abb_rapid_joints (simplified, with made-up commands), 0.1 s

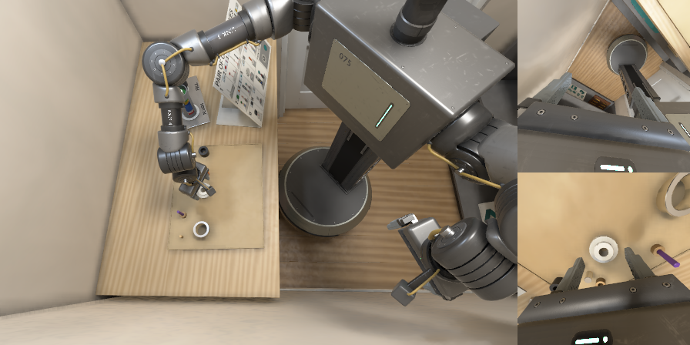R joints 87 19 -123 80 -56 2 35, 557 -209 68, 0 0 -100, 89 46 0, 73. L joints -11 138 39 140 -59 48 160, 304 317 471, -11 0 -99, -23 -97 3, 110. Torso joints 814. Base. Camera 530 178 1045, -17 -29 -94, -79 62 -5
T_ROB_R: MoveAbsJ [86.9,19.2,-123.2,80.4,-56.1,2.5,35.3], v10, fine, tool0;
T_ROB_R: g_MoveTo 72.9;
T_ROB_L: MoveAbsJ [-10.9,138.4,38.6,139.6,-58.6,48.5,160.2], v10, fine, tool0;
T_ROB_L: g_MoveTo 110.0;
Set_torso [814.2];
Set_base [0.0,0.0,0.0];

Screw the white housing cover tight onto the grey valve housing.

T_ROB_R: MoveAbsJ [86.6,19.2,-123.2,80.2,-55.8,2.3,35.3], v20, fine, tool0;
